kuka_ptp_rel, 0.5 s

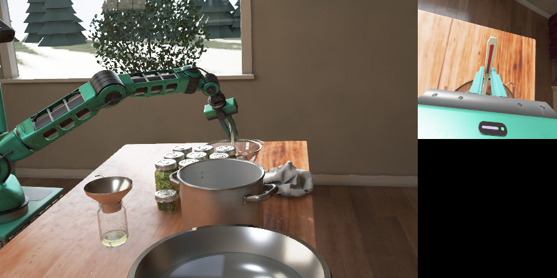R joints -21 56 35 47 21 49 -79, 999 488 104, 23 48 -85, 97 -2 26, 19. Camera 1253 -1371 622, -18 94 -28, 98 18 -4

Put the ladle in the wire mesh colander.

PTP_REL {A1 -0.14, A2 0.11, A3 -0.12, A4 -0.25, A5 0.01, A6 0.14, A7 0.00}
GRIP(40.7)
